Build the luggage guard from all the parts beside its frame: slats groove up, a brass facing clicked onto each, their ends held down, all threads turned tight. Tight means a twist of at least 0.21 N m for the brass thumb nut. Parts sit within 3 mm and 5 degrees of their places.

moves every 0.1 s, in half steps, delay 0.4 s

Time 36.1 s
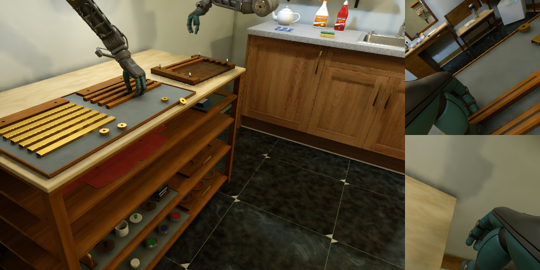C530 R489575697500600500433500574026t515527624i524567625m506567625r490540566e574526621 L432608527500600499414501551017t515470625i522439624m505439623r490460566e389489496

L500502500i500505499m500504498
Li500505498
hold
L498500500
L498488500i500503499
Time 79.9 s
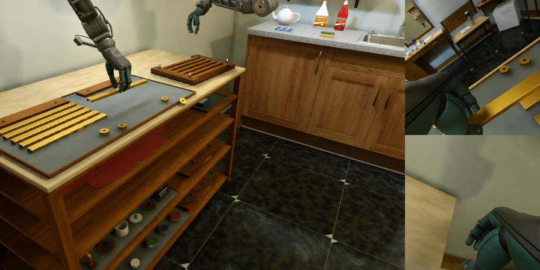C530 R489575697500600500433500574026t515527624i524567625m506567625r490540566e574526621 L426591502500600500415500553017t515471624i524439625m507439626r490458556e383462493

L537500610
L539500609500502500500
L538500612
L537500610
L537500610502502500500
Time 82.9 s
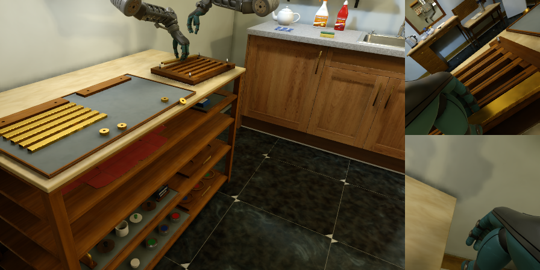C530 R489575697500600500433500574026t515527624i524567625m506567625r490540566e574526621 L472599639500600500419500559017t514471624i524439625m507439626r490457556e419526579

L500514500
L500510500
L500506500
hold
L500500500
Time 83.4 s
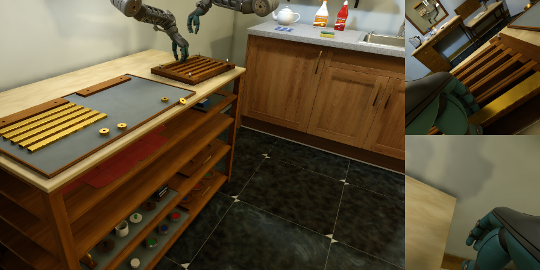C530 R489575697500600500433500574026t515527624i524567625m506567625r490540566e574526621 L472602639503600501418502557017t514471624i524439625m507439626r490457556e420527578

hold
Lt501489498i499504499m499506498
Lt500496499i500501499m500502499
Lt500501500i500499500m500499500
Lt500503500i500497500m500497500
Lt500503500i500497500m500497500
hold
Lt501499500i500498500m500497500r500501503
Lr500501505
L500498500i500498500r500501505
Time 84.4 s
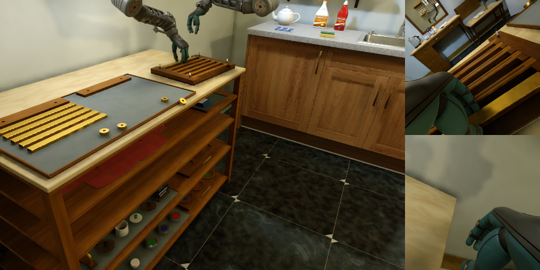C530 R489575697500600500433500574026t515527624i524567625m506567625r490540566e574526621 L472603639503600501418502557021t514473624i524437625m506437626r490457556e420527579

L500486500r500501505
L504474499r500501504
L520476501498502502500r500501503
L536488500497504505500r500501502
L535504501499504504500r500501502
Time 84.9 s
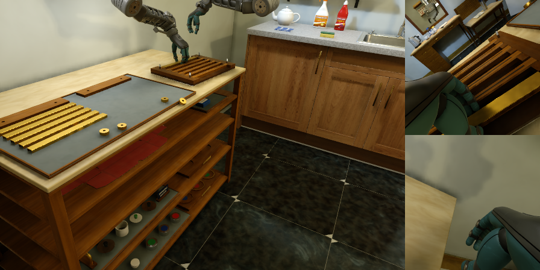C530 R489575697500600500433500574026t515527624i524567625m506567625r490540566e574526621 L472603639503600501418502557025t514474624i524434625m506433626r490458560e420527579

L518518499
L504524499
L500522500
L499524496498500500500
hold
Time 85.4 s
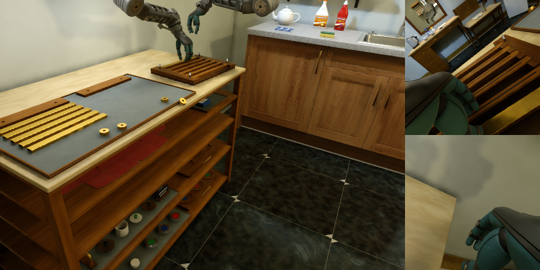C530 R489575697500600500433500574026t515527624i524567625m506567625r490540566e574526621 L477599639501600500419500559025t515473624i524433625m506433626r490460565e422526580

Lt497502501
Lt496502501m500500499
L499518492t496504501i500499500m500499499
L499502492t495505501
L498480488m500499500
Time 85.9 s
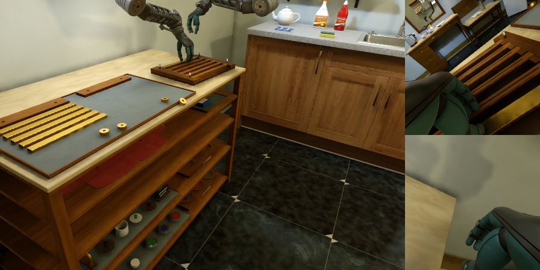C530 R489575697500600500433500574026t515527624i524567625m506567625r490540566e574526621 L478601640499600501419499559023t517472624i524433625m506433626r490460566e424526582

L489454469
L476440449t501500500
L463460419e443510420
L459484403500498498500t502498500
L457500393
L455502396
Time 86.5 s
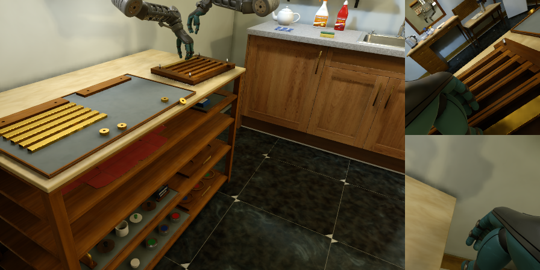C530 R489575697500600500433500574026t515527624i524567625m506567625r490540566e574526621 L477595636500600500419500559029t513476625i524432625m506432625r490460566e420527579

L455502396498498500500
L457502395
L457504395
L455504396
L456502398500498500500
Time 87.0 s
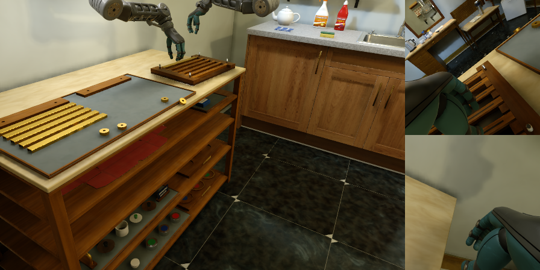C530 R489575697500600500433500574026t515527624i524567625m506567625r490540566e574526621 L466592611500600501419500558027t515474625i524432625m506432625r490460566e406527555

L456502398
L455502396
L455502396
L457502395498498500500
L458502397
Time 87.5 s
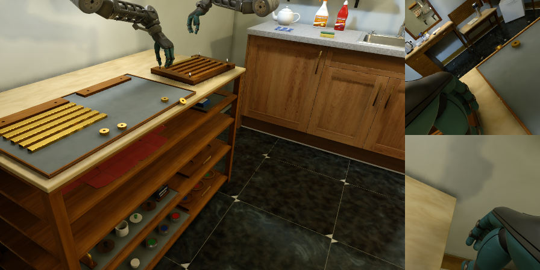C530 R489575697500600500433500574026t515527624i524567625m506567625r490540566e574526621 L455592584500600501418500557027t515474625i524432625m506432625r490460566e395519531

L456502398500498500500
L456502398
L455502396
L458504397500498498500
L455504396
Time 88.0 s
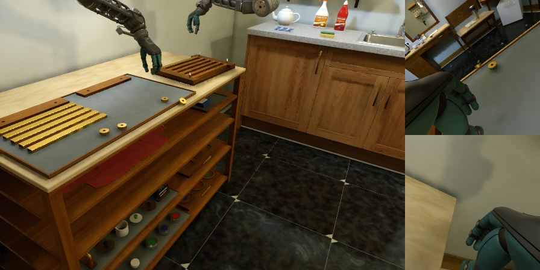C530 R489575697500600500433500574026t515527624i524567625m506567625r490540566e574526621 L443593557500600500417500556027t515474625i524432625m506432625r490460566e387502510

L455502396500498500500
L457500395
L458502397498498500500
L456502398
L455502396500498500500
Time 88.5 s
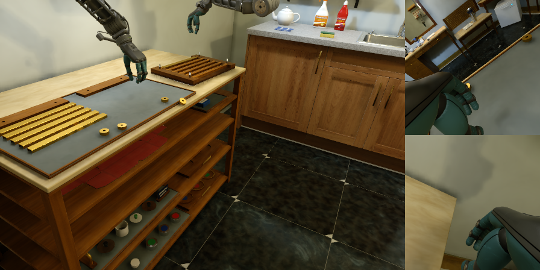C530 R489575697500600500433500574026t515527624i524567625m506567625r490540566e574526621 L432594530500600500416500555027t515474625i524432625m506432625r490460566e384481497

L457500395
L457502395
L456502398
L456502398500498500500
L456500398
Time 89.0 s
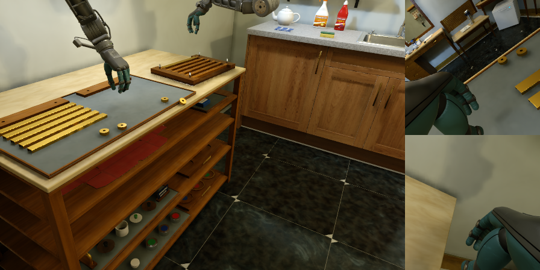C530 R489575697500600500433500574026t515527624i524567625m506567625r490540566e574526621 L421594503500600500415500553027t515474625i524432625m506432625r490460566e382465493

L457500395
L457502395
L458504397500498500500
L458508401
L462514409
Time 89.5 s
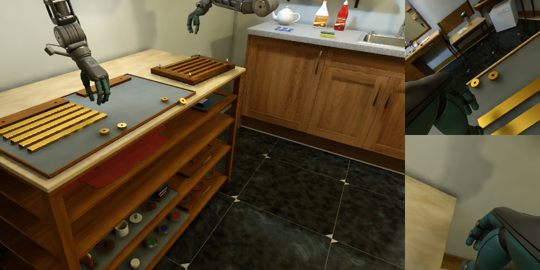C530 R489575697500600500433500574026t515527624i524567625m506567625r490540566e574526621 L409595476500600501415500552027t515474625i524432625m506432625r490460566e382458493

L474528439
L487536472
L499526492
L500510498498500500500
hold
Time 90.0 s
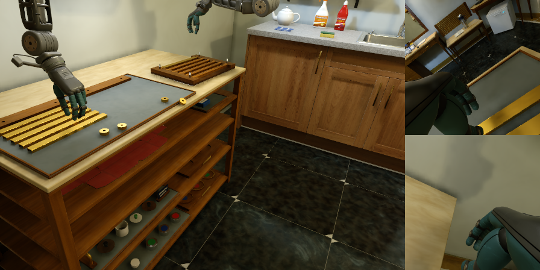C530 R489575697500600500433500574026t515527624i524567625m506567625r490540566e574526621 L399597451500600501414500551027t515474625i524432625m506432625r490460566e384463492

hold
L502510500
L502520500
L502526500
L500526502
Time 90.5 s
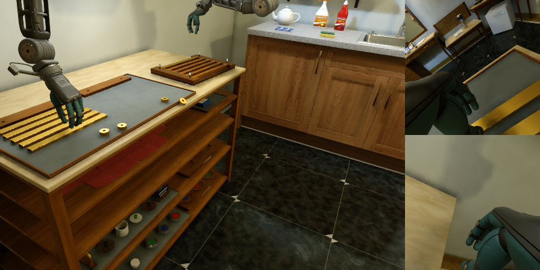C530 R489575697500600500433500574026t515527624i524567625m506567625r490540566e574526621 L398602449500600500414500551027t515474625i524432625m506432625r490460566e385469491

L500522500
L500516500
L500508500
hold
hold
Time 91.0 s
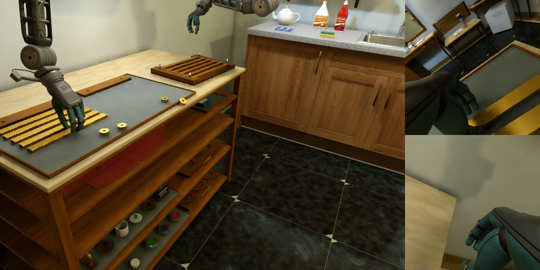C530 R489575697500600500433500574026t515527624i524567625m506567625r490540566e574526621 L398607449500600500414500551027t515474625i524432625m506432625r490460566e386474491

Lt501495500i500504500m500504500
hold
Lt501495500i500504500m500504500
Lt501494499i500504500m500504500
Lt501498499i500504500m500504500
Lt501496499i499500500m500501500
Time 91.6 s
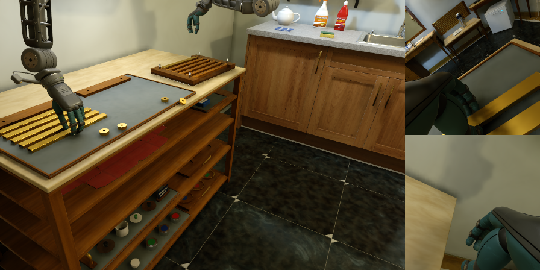C530 R489575697500600500433500574026t515527624i524567625m506567625r490540566e574526621 L398608449500600500414500551023t514473625i524434625m506434625r490460566e387476492

Lt501490498i499502499m500502499r500500499
Lt502484496i499504498m500504498r500500497
L502500500t502483495i499506498m499505497
L504488499m499506497r500500497
L502470500r500500497
L501440504t501486496i500507498
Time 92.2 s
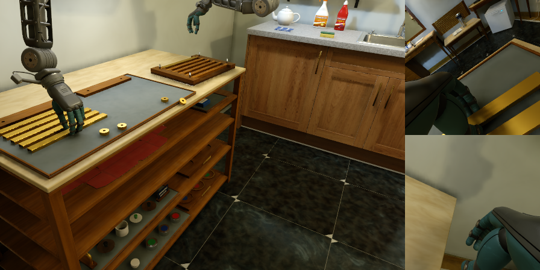C530 R489575697500600500433500574026t515527624i524567625m506567625r490540566e574526621 L398608449500600500414500551019t514471625i523437625m507437625r490460566e387476492

L504418514r500500497
L519426546
L534452578i499507498m500507497r500499497
L544480600
L547494604500502498500
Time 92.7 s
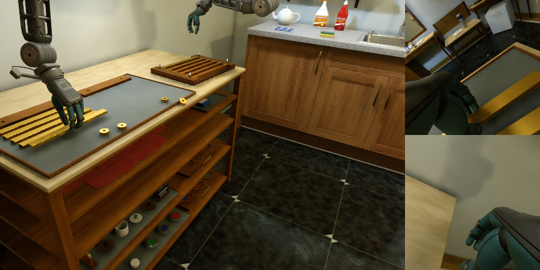C530 R489575697500600500433500574026t515527624i524567625m506567625r490540566e574526621 L398602450500600500414500551017t515469624i523437625m506437625r490460561e385469491

L547500604r500499499
L547500604
L547500604502500500500
L547500604r500499499
L547502604
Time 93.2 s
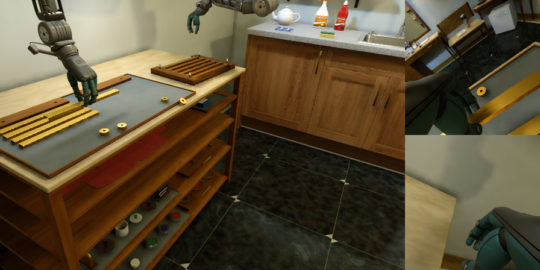C530 R489575697500600500433500574026t515527624i524567625m506567625r490540566e574526621 L407591469500600500415500552017t514469624i524437625m506437625r490459557e382455493

L547500604
L547500604500502498500
L547500604
L545502606
L547500606502500500500
